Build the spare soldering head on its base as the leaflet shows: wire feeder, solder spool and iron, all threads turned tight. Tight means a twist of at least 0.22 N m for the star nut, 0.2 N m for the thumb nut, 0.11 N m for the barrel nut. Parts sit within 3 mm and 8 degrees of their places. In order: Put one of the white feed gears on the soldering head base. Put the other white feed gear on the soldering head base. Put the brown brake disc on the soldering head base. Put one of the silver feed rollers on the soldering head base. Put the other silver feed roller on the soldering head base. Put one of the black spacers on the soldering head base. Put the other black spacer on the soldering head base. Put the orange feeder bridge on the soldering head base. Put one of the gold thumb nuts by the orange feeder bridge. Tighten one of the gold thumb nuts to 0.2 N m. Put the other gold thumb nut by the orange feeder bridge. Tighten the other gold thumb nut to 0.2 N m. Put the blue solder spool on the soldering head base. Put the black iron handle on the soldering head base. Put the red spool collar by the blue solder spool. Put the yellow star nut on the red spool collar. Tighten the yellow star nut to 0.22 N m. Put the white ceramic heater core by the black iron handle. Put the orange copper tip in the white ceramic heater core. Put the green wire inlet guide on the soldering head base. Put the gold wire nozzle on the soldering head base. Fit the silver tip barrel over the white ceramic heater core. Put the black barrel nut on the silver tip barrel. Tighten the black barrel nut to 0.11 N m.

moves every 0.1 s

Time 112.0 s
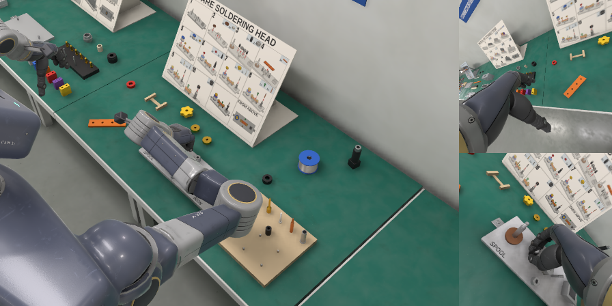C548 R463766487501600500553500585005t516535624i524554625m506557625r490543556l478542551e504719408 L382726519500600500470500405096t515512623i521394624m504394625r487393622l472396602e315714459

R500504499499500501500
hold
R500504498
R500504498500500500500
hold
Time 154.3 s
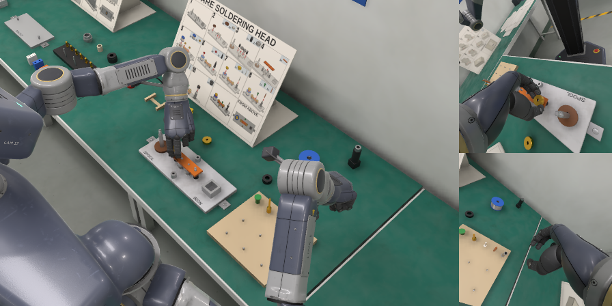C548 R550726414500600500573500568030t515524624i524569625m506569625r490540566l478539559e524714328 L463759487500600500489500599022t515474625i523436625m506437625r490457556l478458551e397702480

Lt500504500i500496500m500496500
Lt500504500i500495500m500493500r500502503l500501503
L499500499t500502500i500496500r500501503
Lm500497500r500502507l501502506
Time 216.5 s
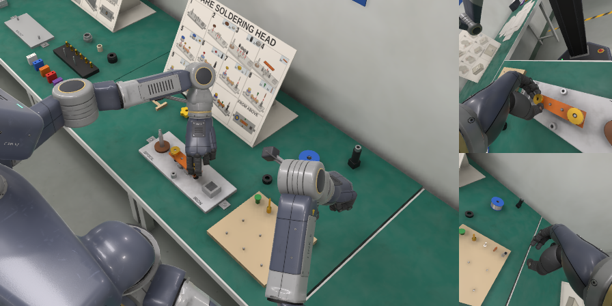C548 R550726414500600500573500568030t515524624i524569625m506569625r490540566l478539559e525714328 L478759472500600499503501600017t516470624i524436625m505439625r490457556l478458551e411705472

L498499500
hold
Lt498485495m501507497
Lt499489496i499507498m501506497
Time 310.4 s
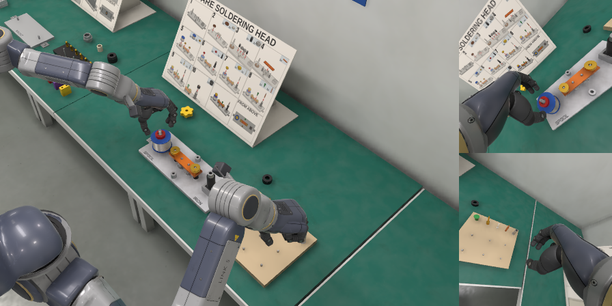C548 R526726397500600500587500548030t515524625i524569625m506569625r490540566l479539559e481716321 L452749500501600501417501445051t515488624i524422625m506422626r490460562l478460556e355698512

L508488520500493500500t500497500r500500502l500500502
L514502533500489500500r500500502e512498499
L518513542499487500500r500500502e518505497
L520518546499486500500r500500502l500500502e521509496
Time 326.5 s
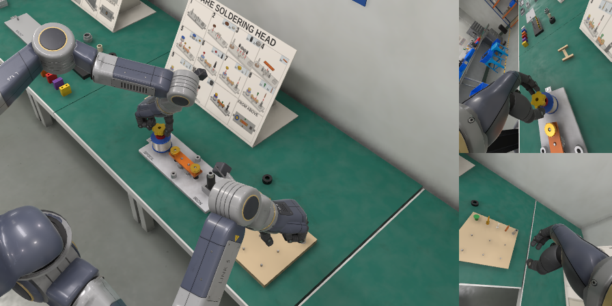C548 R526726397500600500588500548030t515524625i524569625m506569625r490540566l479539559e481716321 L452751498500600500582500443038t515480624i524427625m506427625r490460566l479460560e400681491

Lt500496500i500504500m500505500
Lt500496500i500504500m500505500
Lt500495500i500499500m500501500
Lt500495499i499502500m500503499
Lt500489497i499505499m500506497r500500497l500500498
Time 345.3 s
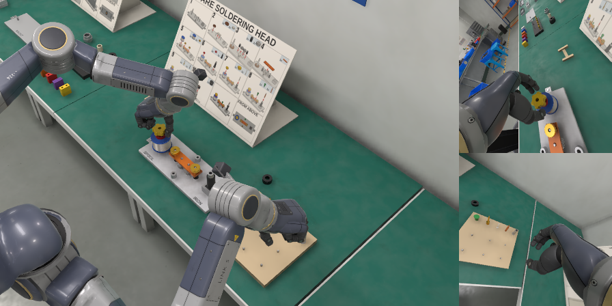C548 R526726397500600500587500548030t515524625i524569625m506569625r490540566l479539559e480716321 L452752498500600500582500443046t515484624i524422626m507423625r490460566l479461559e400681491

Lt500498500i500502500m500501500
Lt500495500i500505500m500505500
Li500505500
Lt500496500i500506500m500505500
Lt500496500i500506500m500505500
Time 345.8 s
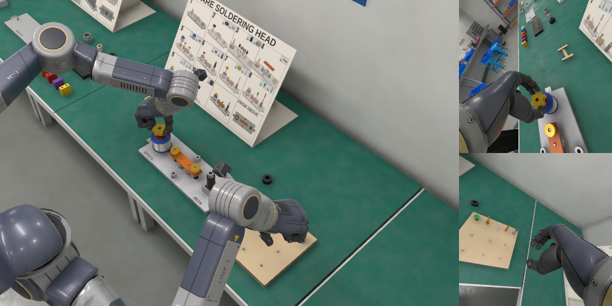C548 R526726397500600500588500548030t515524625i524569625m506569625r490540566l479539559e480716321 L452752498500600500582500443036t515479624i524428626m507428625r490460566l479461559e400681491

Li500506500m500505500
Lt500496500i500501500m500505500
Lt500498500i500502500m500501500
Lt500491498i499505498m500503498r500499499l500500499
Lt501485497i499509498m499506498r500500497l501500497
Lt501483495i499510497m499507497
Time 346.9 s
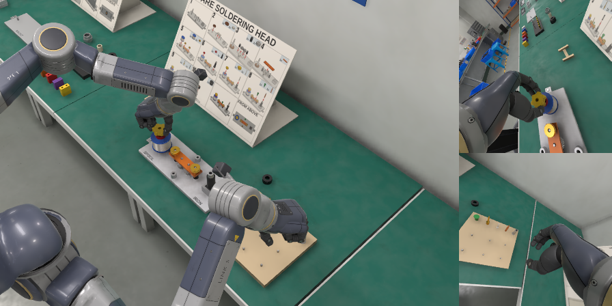C548 R526726397500600500587500548030t515524625i524569625m506569625r490540566l479539559e480716321 L452752498500600500583500444029t515476624i524431626m506431625r490460560l479460554e401681491

hold
hold
L499500499500501499500r500499498l500499498
hold
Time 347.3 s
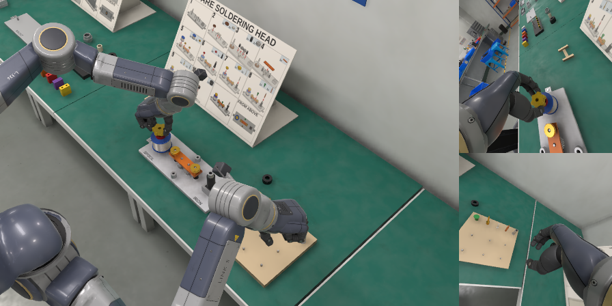C548 R526726397500600500587500548030t515524625i524569625m506569625r490540566l479539559e480716321 L452752498500600500582500443029t515476624i524431626m506431625r490460558l479460552e400681491

hold
L499499500500516500500r499499499l500499499e496491502
L500499500500539500500
L500500500500552500500e477479514
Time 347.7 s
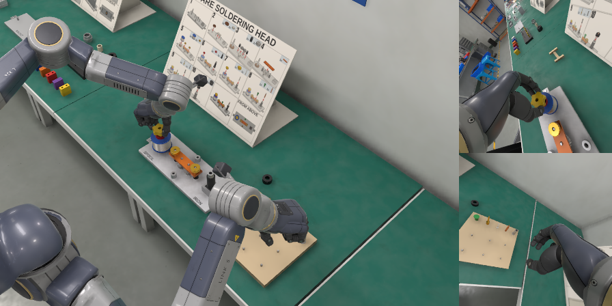C548 R526726397499600500587500548030t515524625i524569625m506569625r490540566l479539559e480716321 L452752499500600500563500423029t515476624i524431626m506431625r490459556l478459551e397677493

L500500500499555500500r500498499
L500499500499555500500e465481518
L500499500500555499500
L500500499500554499500e458488517
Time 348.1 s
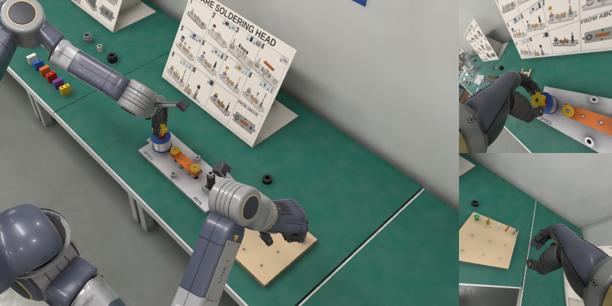C548 R526726397500600500587500548030t515524625i524569625m506569625r490540566l479539559e480716321 L452752499499600500484500401029t515476624i524432626m506431625r490457556l478458551e382669501

L500500498499553500500
L500500498499551500500
L500500498499547499500e459513516
L499500498499542499500
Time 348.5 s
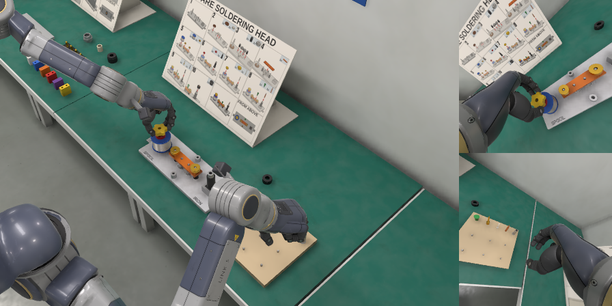C548 R526726397500600500587500548030t515524625i524569625m506569625r490540566l479539559e480716321 L452752499499600500419499441029t515476624i524432626m506431625r490457556l478458551e363669508

L499500498499536500500
L499500498500532500500
L499500498500530500500
L499500498499531500500
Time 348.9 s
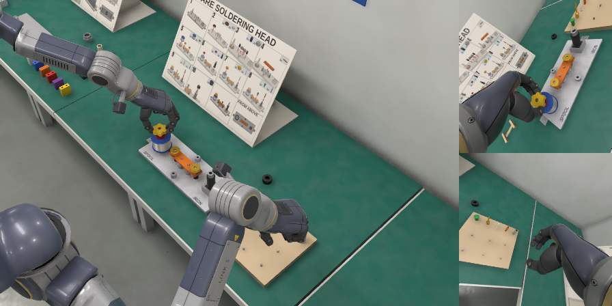C548 R526726397500600500588500548030t515524625i524569625m506569625r490540566l479539559e480716321 L453752499499600501401499489029t514476624i524432626m506431625r490457556l478458551e354675511

L499500498499532500500
L499499498500533499500
L498499498500536500500
L498500498500541500500
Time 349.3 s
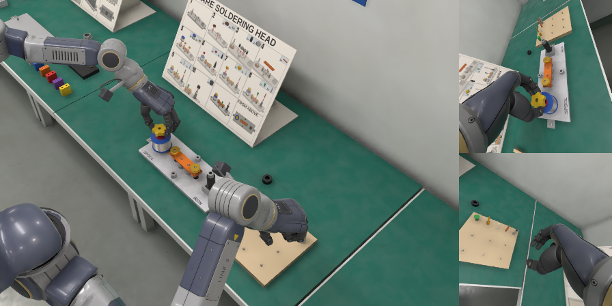C548 R526726397500600500587500548030t515524625i524569625m506569625r490540566l479539559e480716321 L453752498499600500408499539029t514476624i524432626m506432625r490457556l478458551e353693512

L498500498500546500500e533520496
L498500498500551500500
L498500498501554500500e553505486
L498500499501554500500
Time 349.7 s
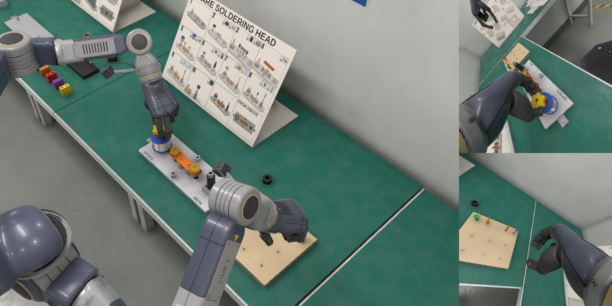C548 R526726397500600500588500548030t515524625i524569625m506569625r490540566l479539559e480716321 L452752498500600500460500592029t515476624i524432626m506432625r490457556l478458551e370699509

L498500499501551500500
L498499499500531501500
L498499499501511501500
hold
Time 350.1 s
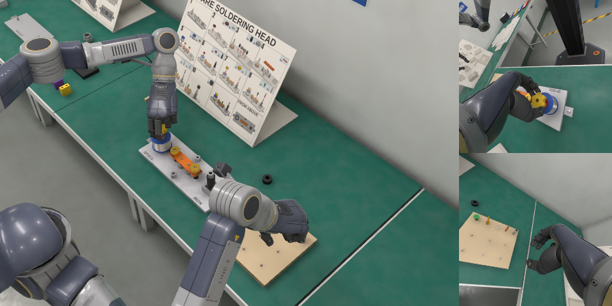C548 R526726397499600500587500548030t515524625i524569625m506569625r490540566l479539559e480716321 L452752498500600499508500600029t516477624i524433626m506433625r490457556l478458551e385698503

hold
Lt502486497i499506498m500504498
Lt501495499i500502499m500502499
Lt500501500i500499500m500499500
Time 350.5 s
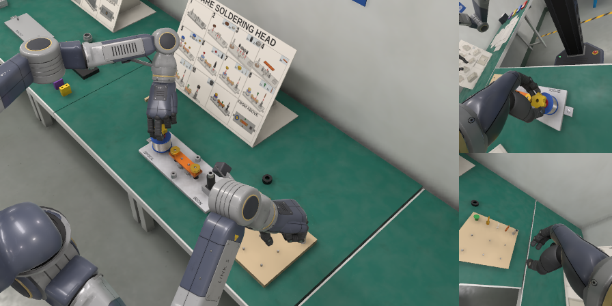C548 R526726397500600500588500548030t515524625i524569625m506569625r490540566l479539559e480716321 L452752498500600500509500600030t516478624i524433625m506433625r490457556l478458551e386698503

Lt500502500i500498500m500498500
Lt500503500i500496500m500496500
Lt500503500i500495500m500495500
Lt500506500i500491500m500492500r500502504l500501504
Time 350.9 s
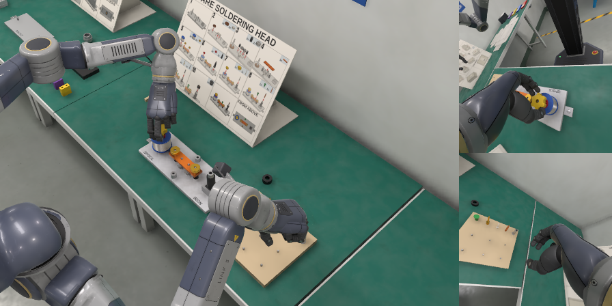C548 R526726397500600500588500548030t515524625i524569625m506569625r490540566l479539559e480716321 L452752497500600500509500600039t515482625i524428625m506428625r490457556l478458551e386698503

Lt500504500i500493500l500501503
Lt500501500i500496500r500502507l501502506
Ll500501503
Lr500500504
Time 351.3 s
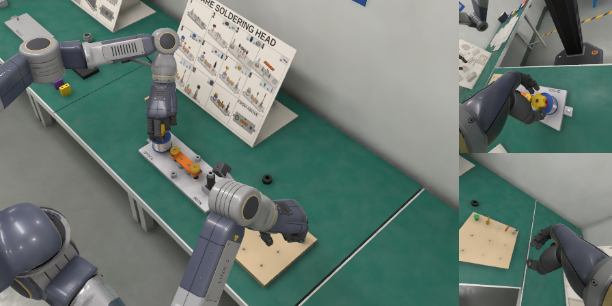C548 R526726397500600500588500548030t515524625i524569625m506569625r490540566l479539559e480716321 L452752498500600501508499600046t515484625i524423625m506423625r490460563l478460556e386698503

Lr500500502l500500502
Lr500500502e502504499
Lr500500502e502510498
Ll500500502
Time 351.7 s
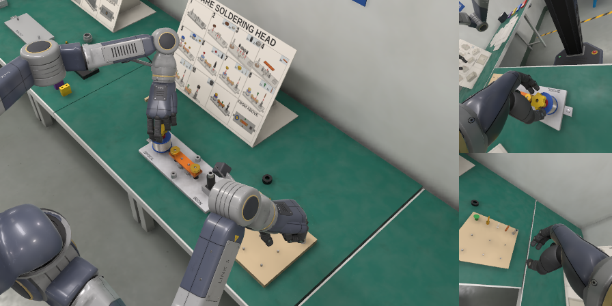C548 R526726397500600500587500548030t515524625i524569625m506569625r490540566l479539559e480716321 L452752498500600501508499600046t515484625i524423625m506423625r490459565l478461558e386700503

L499500500500499500500
L499500500500485500500l501500501
L499500500500463500500
L499499501500450500500e448513519
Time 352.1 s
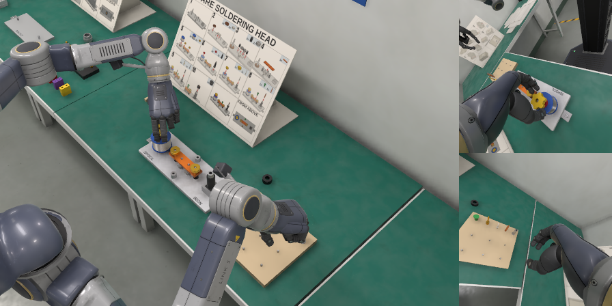C548 R526726397499600500587500548030t515524625i524569625m506569625r490540566l479539559e480716321 L452752498499600501471499596046t515484625i524423625m506423625r490459566l479460559e378703506

L499499501500446499500
L499499500500447499500e449504511
L499499499499450499500
L500499499500454499500e468489505
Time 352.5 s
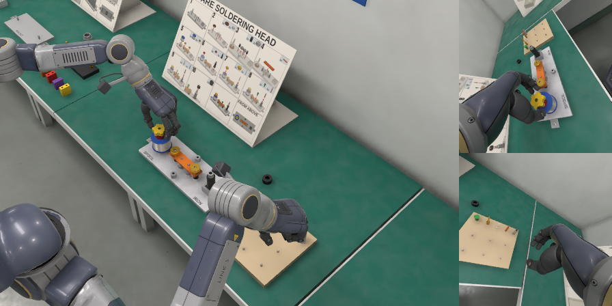C548 R526726397500600500587500548030t515524625i524569625m506569625r490540566l479539559e480716321 L452752498499600500412499547046t515484625i524423625m506423625r490459566l479460559e356705511

L500499500500458499500
L499499500500461499500e489479503
L499499500500463499500
L499499500500464500500
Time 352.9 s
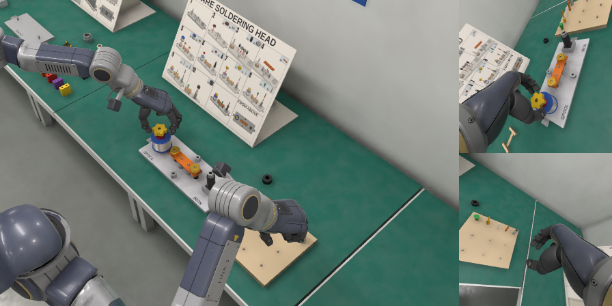C548 R526726397500600500588500548030t515524625i524569625m506569625r490540566l479539559e480716321 L453752498499600501400499490046t515484625i524423625m506423625r490459566l479460559e350696512

L499500500499464500500
L499500499499461500500
L499499500500456500500
L499499501501453500500
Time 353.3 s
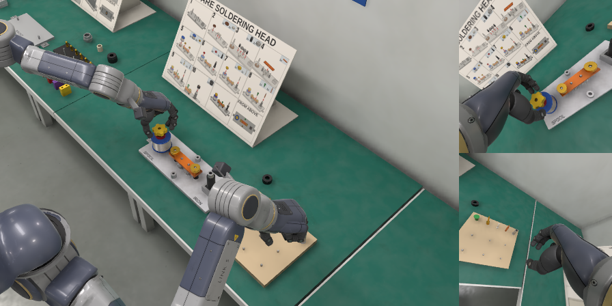C548 R526726397500600500588500548030t515524625i524569625m506569625r490540566l479539559e480716321 L452752498499600499425499434046t515484625i524423625m506423625r490459566l479460559e358693512

L499500501501449500500e545501491
L499500500500446500500
L498499500500446501500e550507482
L497500500500446501500e547504479
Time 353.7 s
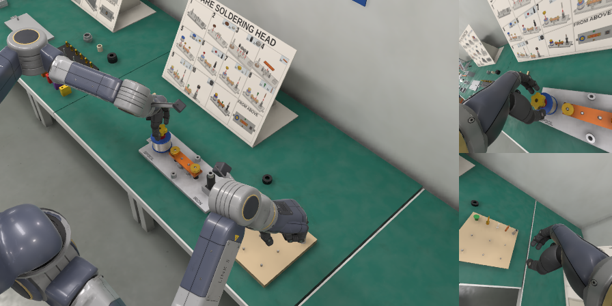C548 R526726397500600500588500548030t515524625i524569625m506569625r490540566l479539559e480716321 L452752499501600499497499400046t515484625i524423625m506423625r490459566l479460559e378695507

Re501499501 L497501499500445501500e546488476
L497501498500445502500e542476473
L497499498500445501500e537476472
L498498499500451500500e529479474
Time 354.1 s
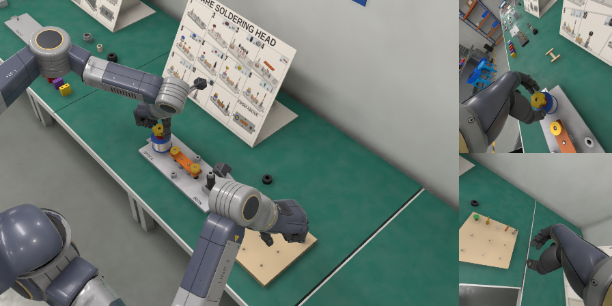C548 R526726397500600500588500548030t515524625i524569625m506569625r490540566l479539559e480716321 L452753498500600500572500431046t515484625i524423625m506423625r490459566l479460559e396687496

L499498499499471500500
hold
hold
hold
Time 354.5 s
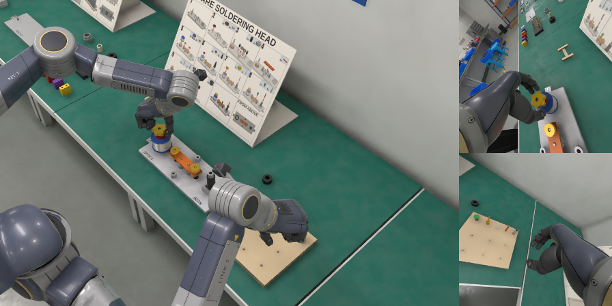C548 R526726397500600500587500548030t515524625i524569625m506569625r490540566l479539559e480716321 L452752498500600499582500443046t515484625i524423625m506423625r490459566l479460559e400685492

Lt500495500i500505500m500504500
hold
Lt500495500i500505500m500504501
Lt500495500i500505500m500504501
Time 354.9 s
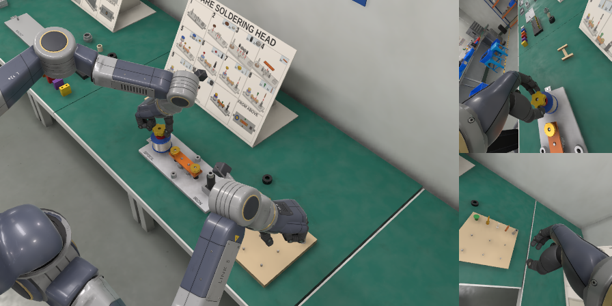C548 R526726397500600500588500548030t515524625i524569625m506569625r490540566l479539559e480716321 L452752498500600499582500443037t515479625i524428625m506427625r490459566l479460559e400685492

Lt500495500i500505500m500505500
Li500503500m500506500
Lt499500500i499500500m500503500
Lt500490497i499506498m500505498r500500499l500500499
Lt501480494i498511497m500509496r500500497l500500497
Lt502473492i499514497m500512495
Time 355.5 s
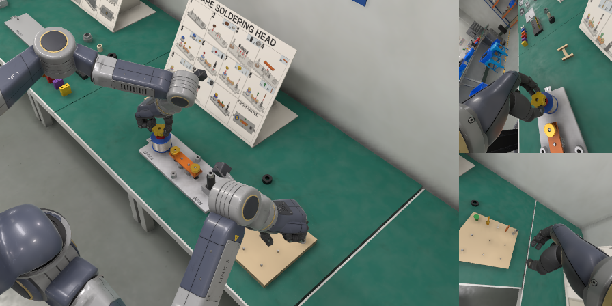C548 R526726397500600500587500548030t515524625i524569625m506569625r490540566l479539559e480716321 L452752498500600499582500443030t516476624i524430625m506431625r490459565l479460558e400685492

Lt502475492r500500497
Li499514497m499512496r500500497l501499498e502497498
L499499500500499500500t501484496i499510498m499509497l501499498
Lr500500497l501499498e503494496
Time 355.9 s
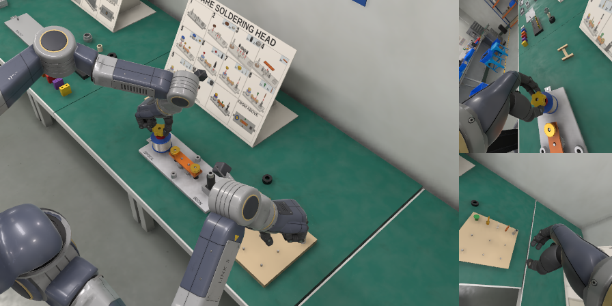C548 R526726397500600500587500548030t515524625i524569625m506569625r490540566l479539559e480716321 L452752498500600499582500443029t515475624i524431626m506431625r490459561l479460555e400684492

L498499500500500499500r500500497l500500498
Ll500500498
L499499500500500500500t501483495r500499497l500500498
hold
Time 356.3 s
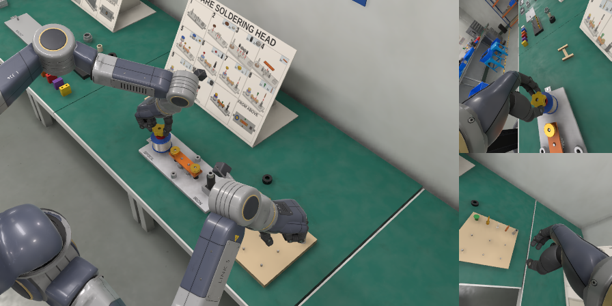C548 R526726397500600500587500548030t515524625i524569625m506569625r490540566l479539559e480716321 L452752498500600500583500444029t515475624i524431626m506431625r490459558l479459553e400682492

hold
Lt502483496r499499499l500499499
L499499500500505500500
L499499501500524499500e491487506
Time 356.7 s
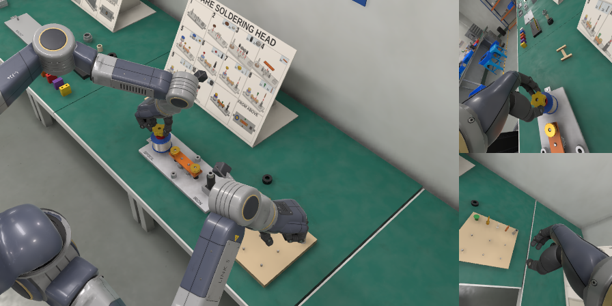C548 R526726397500600500587500548030t515524625i524569625m506569625r490540566l479539559e480716321 L452752498500600500578500437029t515475624i524431626m506431625r490458556l478458551e400682492

L499499501500543499500t502482495i498511497r500499499
L499499501500551500500t502479494i498512497m500511496
L500499501500552500500t503476493i498513496m500512496
L500499500500552500500t503475492
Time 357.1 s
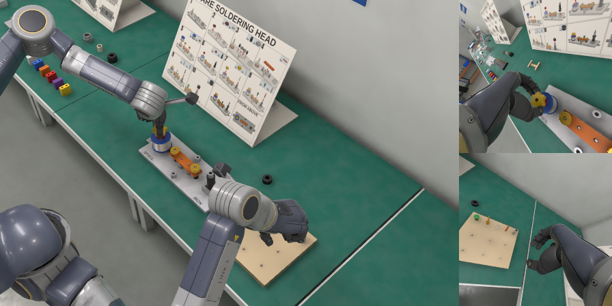C548 R526726397500600500587500548030t515524625i524569625m506569625r490540566l479539559e480716321 L452752499500600500511500401028t515475624i524431625m506431625r490457556l478458551e389675499

L500499500500551500500e462488518
L501499499499551500500
L501499499499551499500e457494515
L500499498499551499500t503483495i499509498m500508497
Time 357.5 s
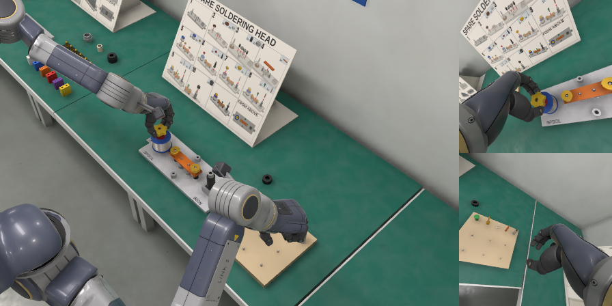C548 R526726397500600500587500548030t515524625i524569625m506569625r490540566l479539559e480716321 L452752499499600500437499422028t515475624i524431625m506431625r490457556l478458551e371670506

L500499498500548499500t503479494i499511497m500510496e461500510
L500499497500541499500t503477493i499512497m500511496
L500499497499534500500t503475492i498513496
L500499497499531500500t503478493i498512497
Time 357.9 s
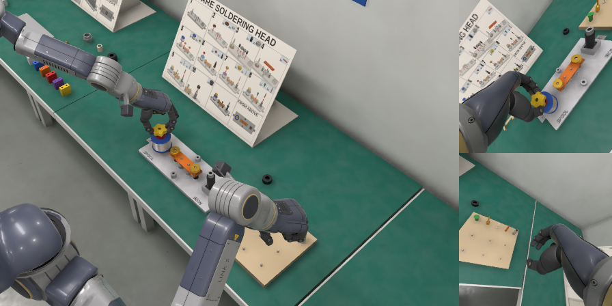C548 R526726397500600500587500548030t515524625i524569625m506569625r490540566l479539559e480716321 L452752499498600500404498471028t515475624i523431625m506431625r490457556l478458551e357671509

L500499497500531499500t503475492i498513496
L500499497500531499500t503478493i499512497
L500499497499530499500t503475492i499513497m499511496e492548507
Re501501502 L499499497499529500500e496556505
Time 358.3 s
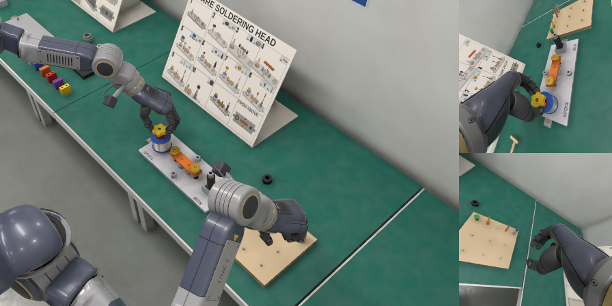C548 R526726397500600500588500548030t515524625i524569625m506569625r490540566l479539559e481716321 L453752499500600500401500517028t516476624i523431625m506432625r490457556l478458551e351685512

L499499497499525500500e502544501
L499499497500521500500t501475492i499513496
L499499496500519500500
L499499496500519501500
